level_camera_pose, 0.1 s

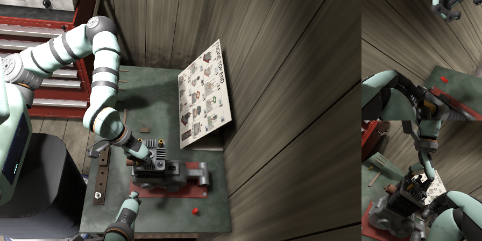R -39 716 146, 7 98 20, 34 -21 91, 14, tips 14 20 91, 14 58 92, 6 36 62. L -30 752 299, 4 100 -1, -96 4 27, 3, tips 14 -27 90, 15 -48 92, 6 -37 57. Base. Camera 1797, 11 85 52, 99 -13 0
R490679286507598520534479591014t500500500i500500500m500500500 L492688325504600499404504527003t500500500i500500500m500500500 B500500500

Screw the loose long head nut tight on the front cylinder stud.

L493688325503600496430505571000t501492496i502509495m500500499
